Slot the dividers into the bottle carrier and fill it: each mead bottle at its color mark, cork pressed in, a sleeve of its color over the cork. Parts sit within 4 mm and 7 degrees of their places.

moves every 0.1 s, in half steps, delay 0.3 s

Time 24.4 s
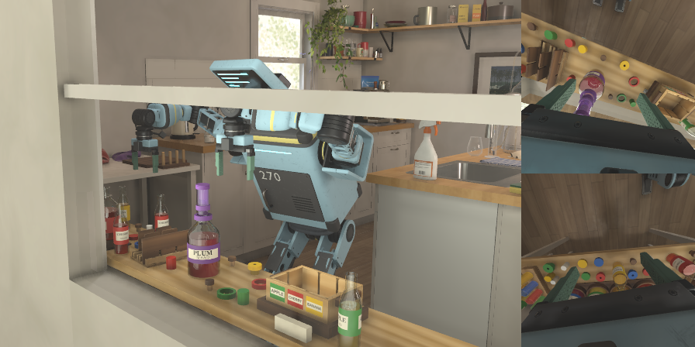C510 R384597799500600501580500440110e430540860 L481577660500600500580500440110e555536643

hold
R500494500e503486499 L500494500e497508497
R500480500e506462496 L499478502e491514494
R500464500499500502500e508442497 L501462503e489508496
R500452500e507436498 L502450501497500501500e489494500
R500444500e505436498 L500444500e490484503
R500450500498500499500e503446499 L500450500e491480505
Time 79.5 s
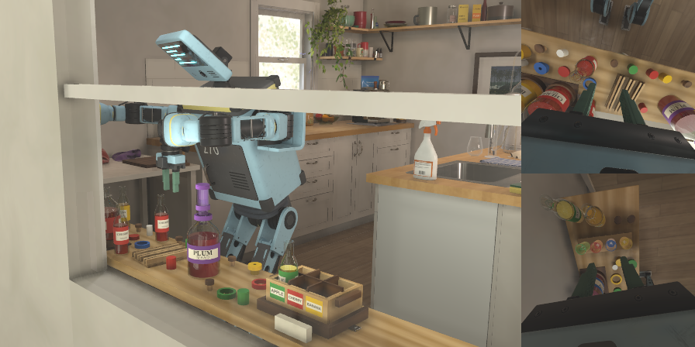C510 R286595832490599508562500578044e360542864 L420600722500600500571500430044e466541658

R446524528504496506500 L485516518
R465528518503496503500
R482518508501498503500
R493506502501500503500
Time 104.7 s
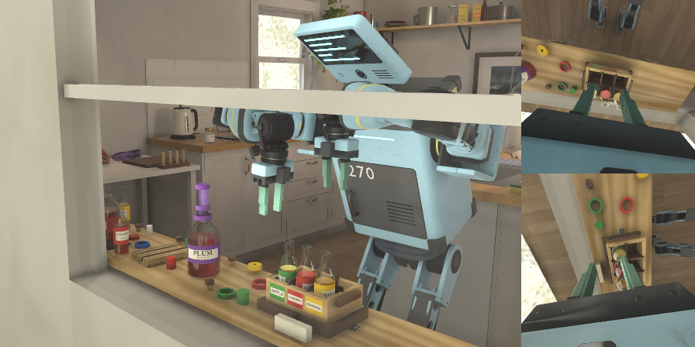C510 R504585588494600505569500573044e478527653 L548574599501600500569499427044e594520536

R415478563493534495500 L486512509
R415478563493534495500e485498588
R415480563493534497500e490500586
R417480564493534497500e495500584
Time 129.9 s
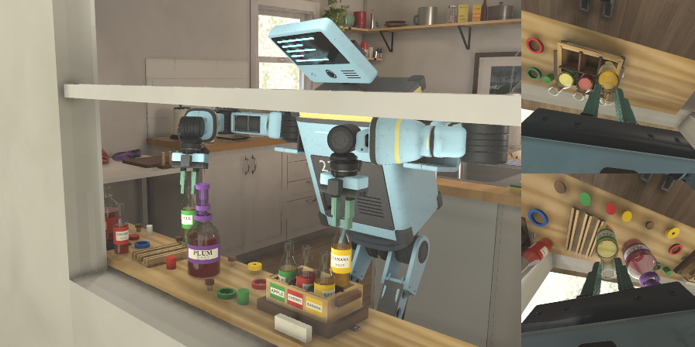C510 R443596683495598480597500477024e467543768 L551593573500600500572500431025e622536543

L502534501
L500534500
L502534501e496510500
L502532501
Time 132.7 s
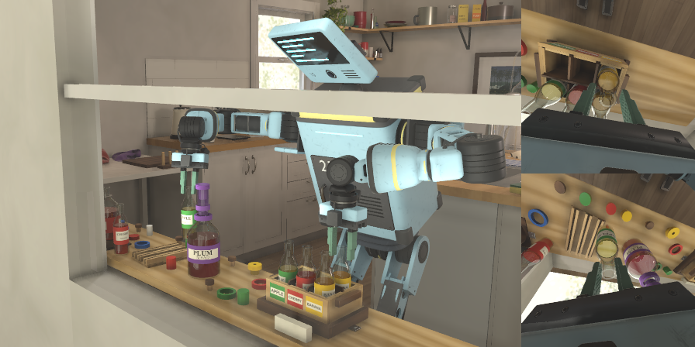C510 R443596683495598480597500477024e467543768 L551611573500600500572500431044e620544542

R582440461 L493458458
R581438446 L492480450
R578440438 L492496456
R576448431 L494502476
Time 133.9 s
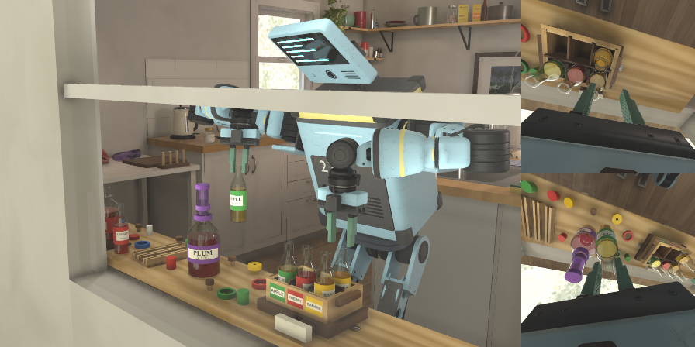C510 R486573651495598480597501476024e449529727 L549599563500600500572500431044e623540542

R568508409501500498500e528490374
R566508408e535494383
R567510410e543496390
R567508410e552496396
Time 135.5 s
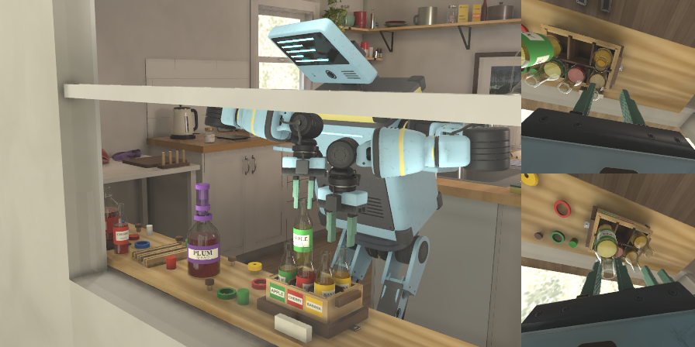C510 R527586595495598480597500476024e472527656 L549599563500600500572500431044e623539542

R501508503
R503520503
R503530503
R502532501
R500536500
R500536500
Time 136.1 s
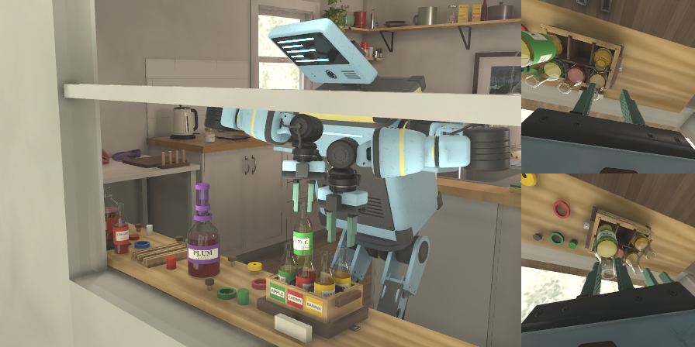C510 R527589595495598480597500476024e472529656 L549599563500600500572500431044e623539542

R500536500
R499536502
R500534500e501514498
R502536501e504514495
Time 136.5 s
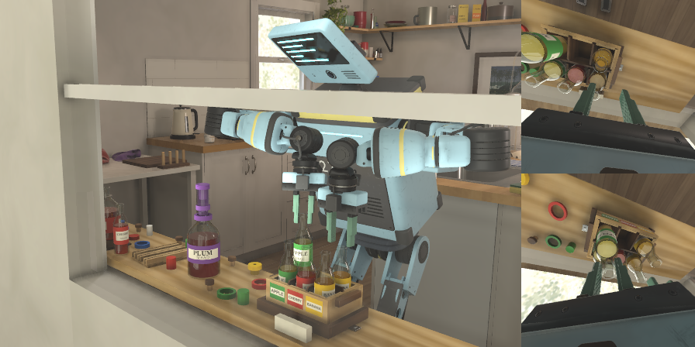C510 R527597595495598480597500476024e472533655 L549599563500600500572500431044e623539542

R500536500e501518496
R502536501e498522499
R500530500e501518498
R500524500e500512500
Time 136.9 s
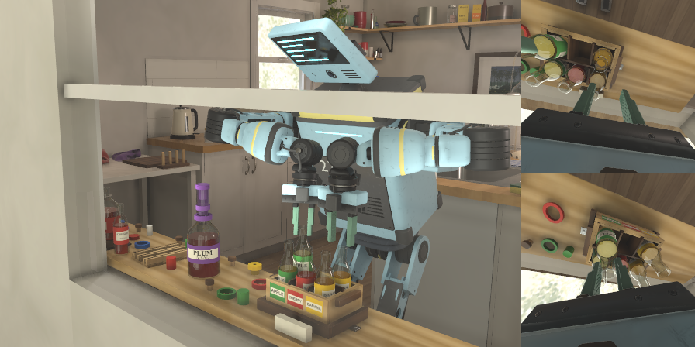C510 R527605595495598480597500477024e472537654 L549599563500600500572500431044e623539542

R499516502e500508500
hold
hold
hold
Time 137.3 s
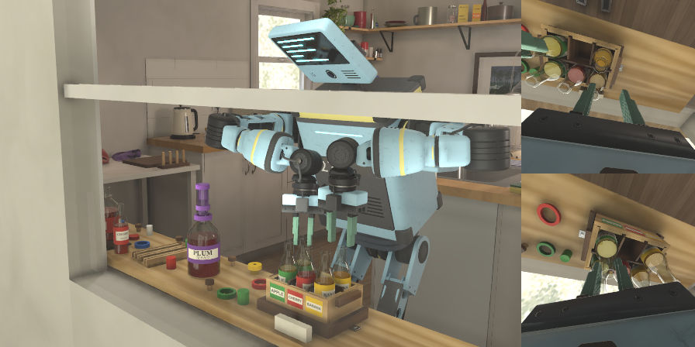C510 R527611595495598480597500477025e472541653 L549599563500600500572500431044e623539542

hold
R503506503
R505504504
hold
R503502503
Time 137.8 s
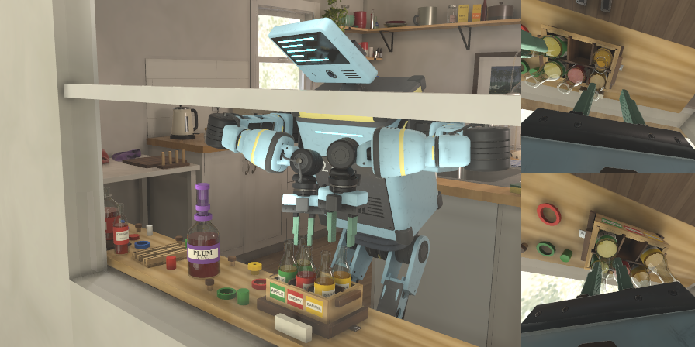C510 R528611595495598479597501477024e472541653 L549599563500600500572500431044e623539542

hold
hold
hold
R500498500500500500500
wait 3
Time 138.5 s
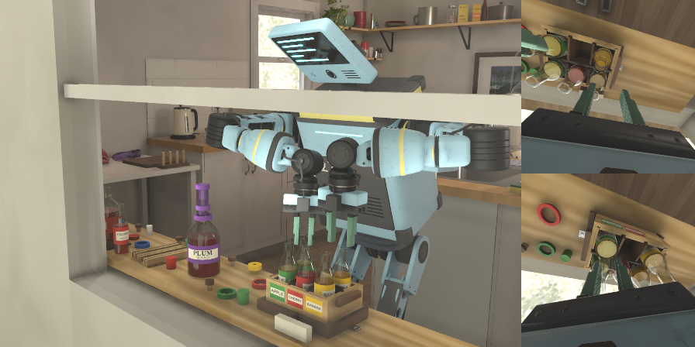C510 R528611595494598479597501477024e472541653 L549599563500600500572500431044e623539542

R500500500500500500520
R502502501501500498500
R503504503501500496500
hold
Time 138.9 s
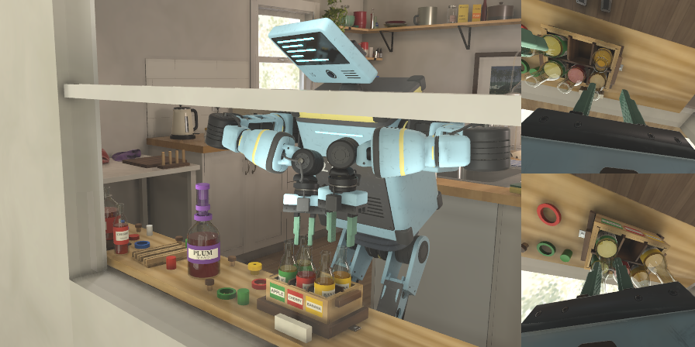C510 R528611595494598479597501477027e472541653 L549599563500600500572500431044e623539542

hold
hold
R500488500
R499460504
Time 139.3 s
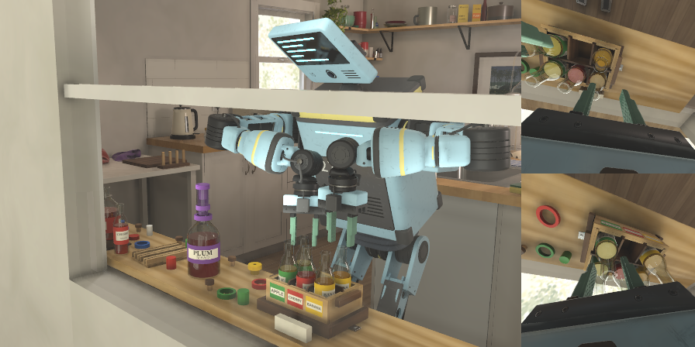C510 R528611596495598479597500477044e472541654 L549599563500600500572500431044e623539542

R490434513 L489500506500504500500
R474422533 L463498524497512501500
R457432554500502500500e457454556 L434496543497520503500
R444456572500504500500e448466572 L412496556496526505500
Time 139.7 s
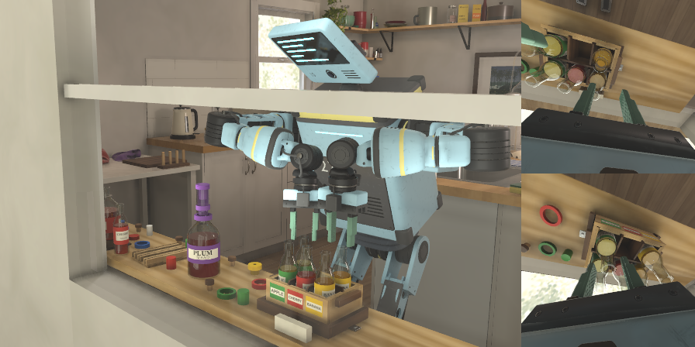C510 R528603597495598479597500477044e471537655 L548599564500600500572500430044e622539542

R437480583502504501500e444482583 L403496561495530507500
R434494586502504501500e445494592 L402496563495530507500
R432496587e446500604 L401498560495530507500
R430496584500504500500e455500609 L401500560497530507500
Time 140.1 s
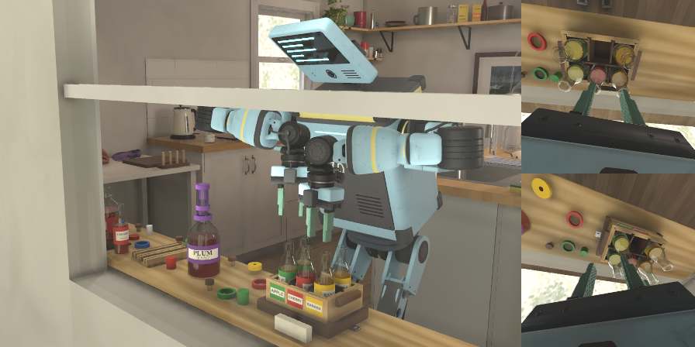C510 R519593609495598479597500475044e463531665 L534598573497600498560500420044e609538543

R429498584 L403512561498530506500
R425500582502504501500 L408526560497528507500
R424500580502504501500 L411542557497528507500
R423498577502504501500 L414552554500526506500
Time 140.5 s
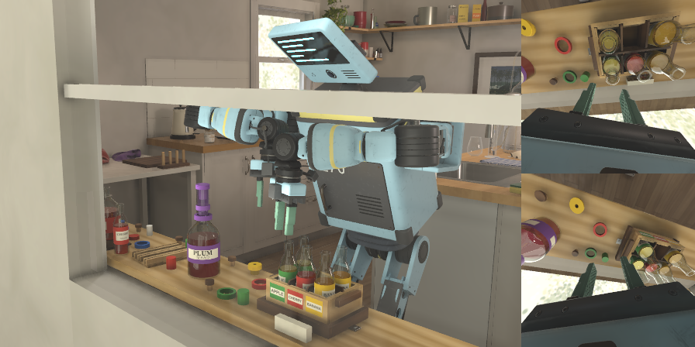C510 R504592627495598479596499472044e452530687 L513598586492600496541500409044e587538550

R419496576502504501500e502508632 L417558553500526506500
R416496572499504502500e514512628 L418562551499526508500
R413498569499504502500e523516621 L419562552499526508500
R412500566502504501500 L420564550499524508500
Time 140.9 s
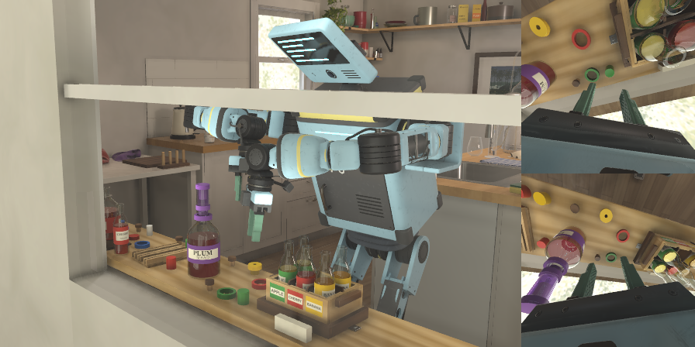C510 R486592647494598480595500469044e448533722 L492609600487599498519500402044e565546563

R409496561502504501500 L423564549499524508500
R408498559500504500500 L431572544500522506500
R405496557500504500500 L446570535499516504500
R403498555 L463558522499510504500
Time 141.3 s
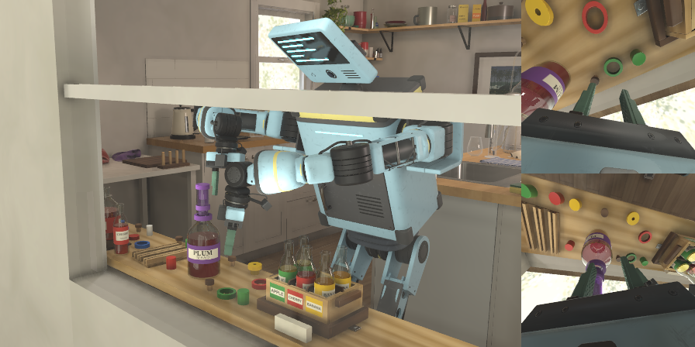C510 R470591659493598480595500467044e452536741 L476621609482598500503500400044e556553574

R403498550501504503500 L479542511501506503500
R402498547 L491522501
R402496543500504500500 L498506499499500502500
R400496540500504500500
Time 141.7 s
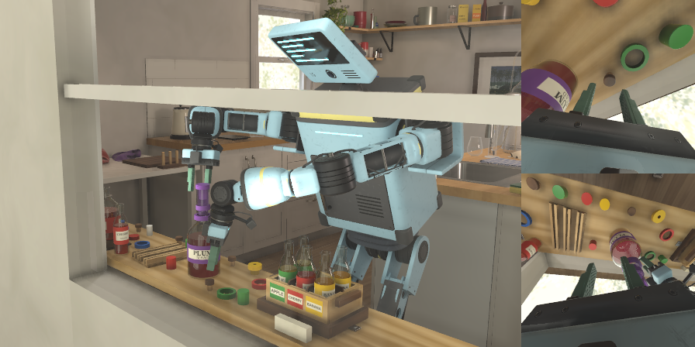C510 R450591671493598480594499465044e459540757 L466634616480598502492500400044e548562590

R399498540
R398498535499504502500
R397496533
R397498533502504501500e482490476
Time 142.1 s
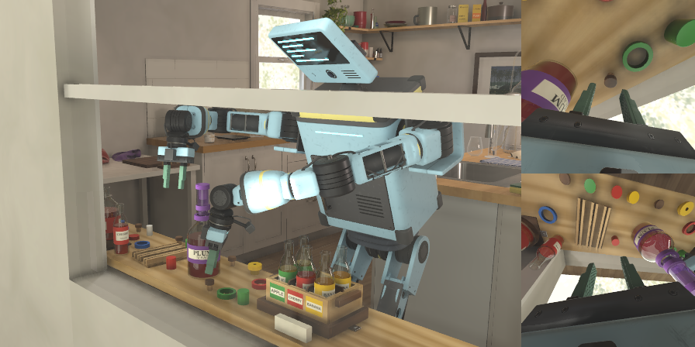C510 R426590682493598480593499463044e462542762 L465636617479598502491500400044e547563592

R398498531502504501500e480488469
R396500530499504502500e477488461
R401512528
R412528521501502503500
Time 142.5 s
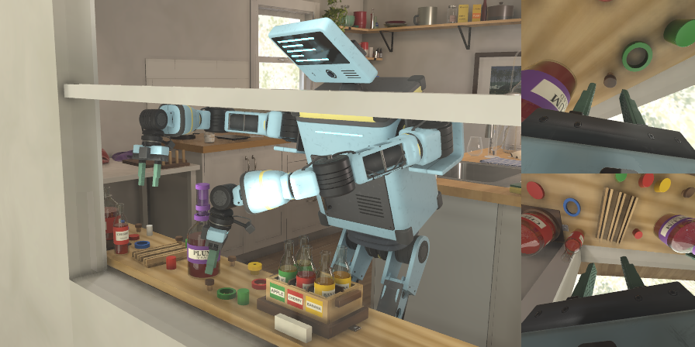C510 R406590688493598481592499460044e460541758 L465636616479598502491500400044e547563592

R434544515501502503500
R460550510
R481540505
R494520500
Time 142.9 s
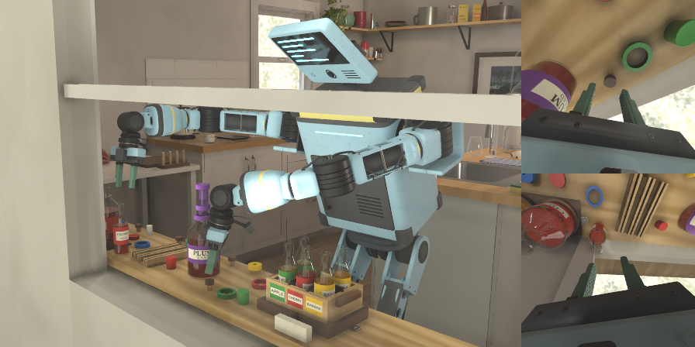C510 R386594694492598481591499459044e455539749 L465636616479598502491500400044e547563591

R499506497500502500500
hold
hold
hold
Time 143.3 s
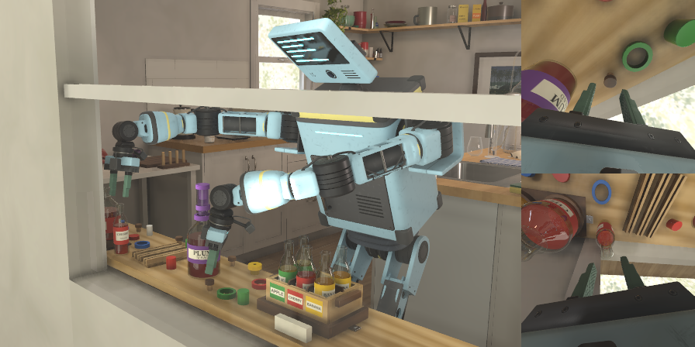C510 R382600695491598481591500458044e453541745 L465636616479598502491500400044e547563591

R500520504 L497522497
R500540506 L496544494
R500546504 L497548497
R500538500 L496534500
R500532500 L500520500
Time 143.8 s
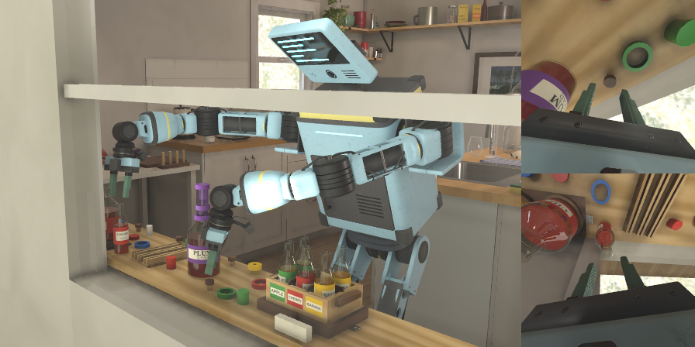C510 R383603696491598481591500458044e453543745 L465639616479598502491500400044e547566594

R500528500
R500518500 L500500500
hold
hold
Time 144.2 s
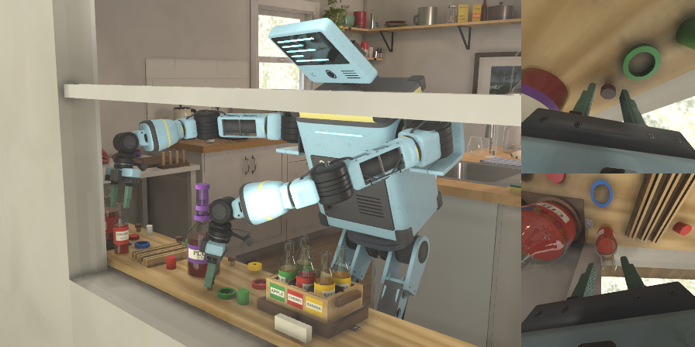C510 R382611696491598481591500458044e453544744 L464645616479598502491500400044e547569596

hold
hold
R500500500500500500468 L500500500500500500475
hold
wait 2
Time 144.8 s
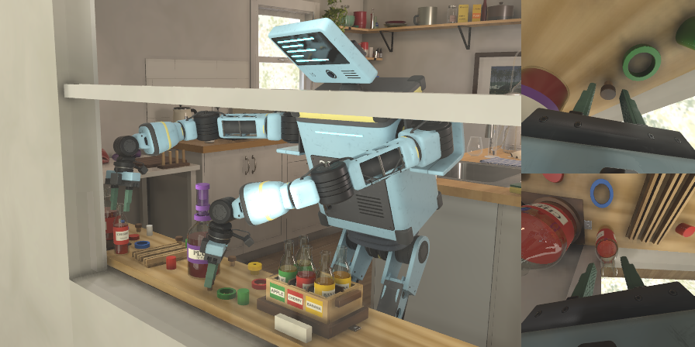C510 R383613696491598481591500458044e453545744 L464645616479598502491500400044e547569596

hold
hold
R505484493 L508484497500500500493
R515456484 L520456488500500500504
R528430466 L538432474
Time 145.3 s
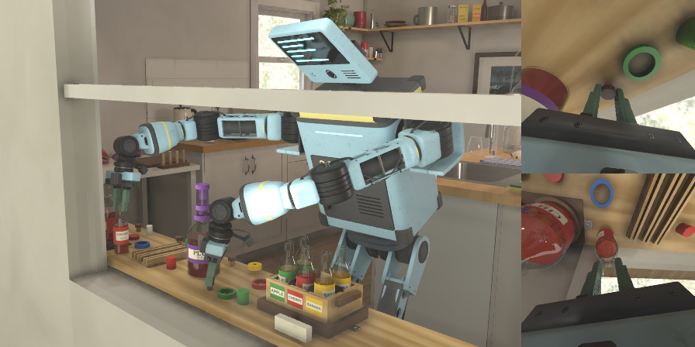C510 R383613696491598481591500458025e453545744 L464645616479598502491500400025e547569596

R544420448499498502500e506472513 L557422464
R556428434 L568420458
R563442428500496500500 L571424455
R566454425501494498500 L573432458
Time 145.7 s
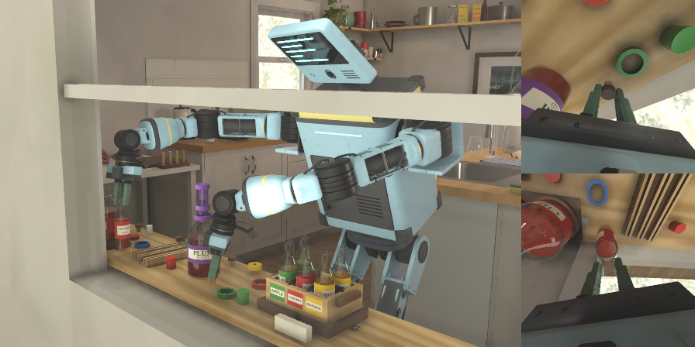C510 R385605693491598481591500458025e453543746 L468637613479598501491499400025e550564586

R566456420498494499500 L570432459
R568456419498494499500 L561440464
R569456422500492500500e490478470 L546456471
R569458422500490500500e490476466 L529474481
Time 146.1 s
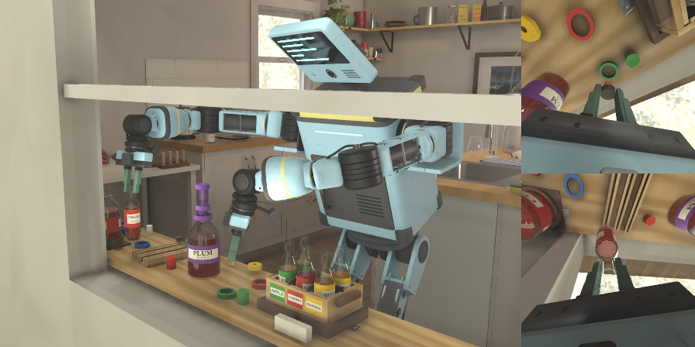C510 R400591675492598481592500461025e453538744 L485619603478598501491499400025e565551564

R569458424498488499500e489478461 L512488492501500498500
R570460424498486499500e490478455 L503498499
R570456426500486500500
R574460426500486500500
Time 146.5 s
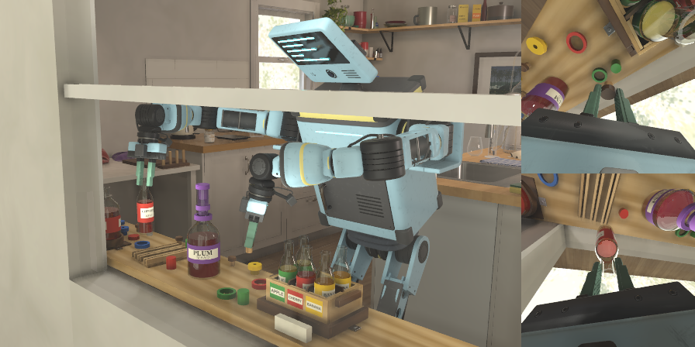C510 R415583658493598481594500466025e451534737 L494611598479598502491500400025e571547559

R576464427500484500500
R578466427498482499500e495476442
R583476430498480499500e498474439
R586496435500478500500
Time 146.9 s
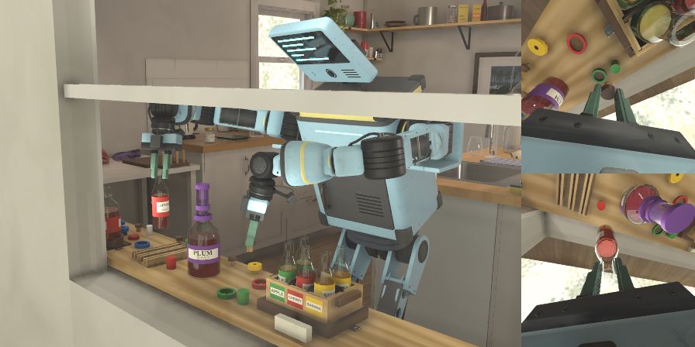C510 R428575644495598480597500475025e449531729 L494611598480598502491500400025e571546559

R587514437500478500500
R582544450500480500500
R575564463500482500500
R567576477500484500500e498524467
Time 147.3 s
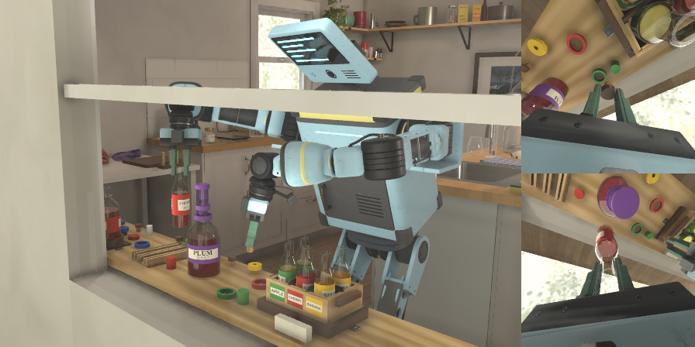C510 R448571628498598479600500492025e448527713 L494610598479598502491500400025e571547559

R561578487500486500500e498522478
R551568496500490500500e498524482
R540552503501494498500e498518493
R524532505
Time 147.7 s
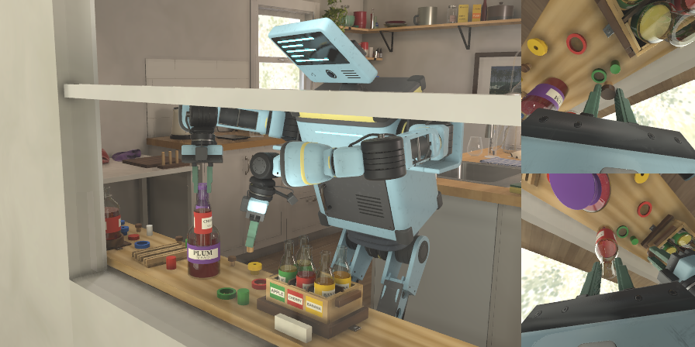C510 R463586620500598479600501505025e448532706 L494611598479598502491500400025e571547559

hold
R502502501
hold
hold
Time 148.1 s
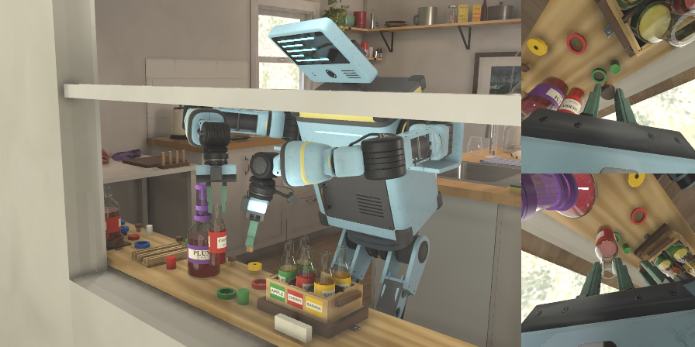C510 R470595620502598479600500509025e448534705 L494610598479598502491500400025e571546559

hold
B500502500
B501509499
B502517497
B503524496
B504528496
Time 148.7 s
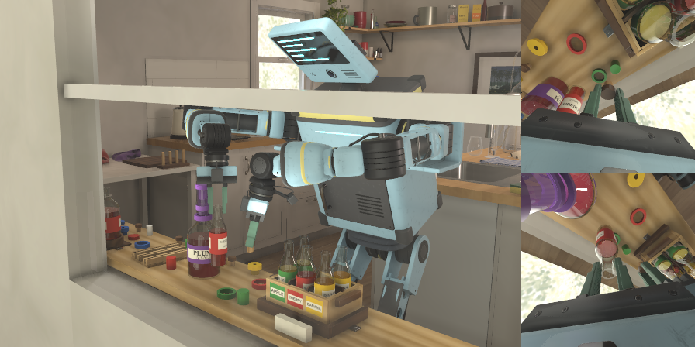C510 R471596620502598479600500508025e449534704 L494611598480598502491500400025e572547558

B504528497
B503524497
B502516498
B501507499
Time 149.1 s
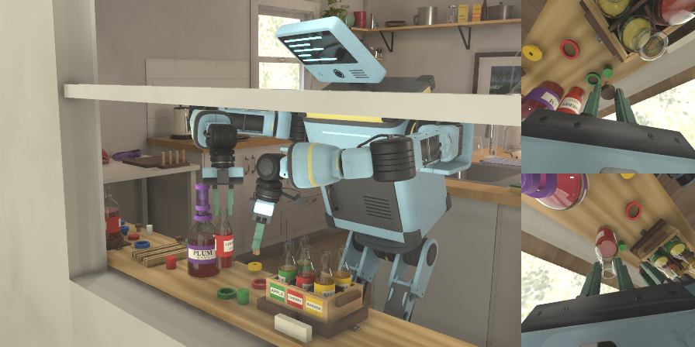C510 R476596614502598480600500508025e454534699 L499611591479598502490500400025e576547552

hold
hold
hold
hold
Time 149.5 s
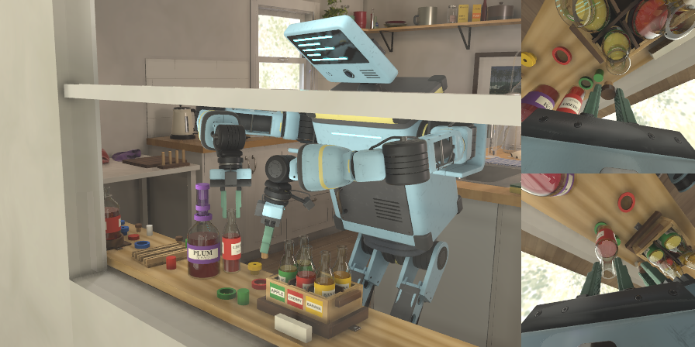C510 R481596608501598480600500507025e459534693 L503611585479598502490500401025e580547546

hold
hold
hold
R523474492 L511472489
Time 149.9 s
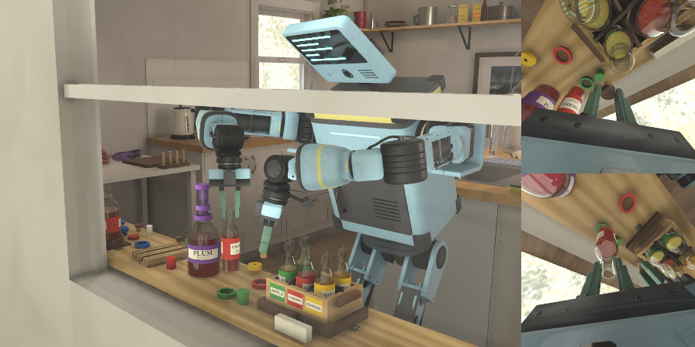C510 R480596609502598480600500507025e459534694 L503611586479598502490500401025e579547546

R546448481 L524444477
R564426474 L541430460
R569420471 L556440449
R572416470e519450452 L567458438
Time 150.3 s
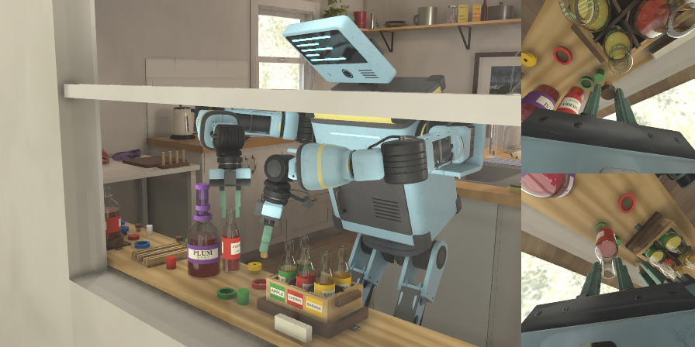C510 R483592608502598479600500507025e459532691 L504607585479598502490500401025e582543544

R572418470e524446449 L575480430
R574422469e528450444 L578494427
R580426467e535450445 L578498427
R587438463e540456436 L575502430
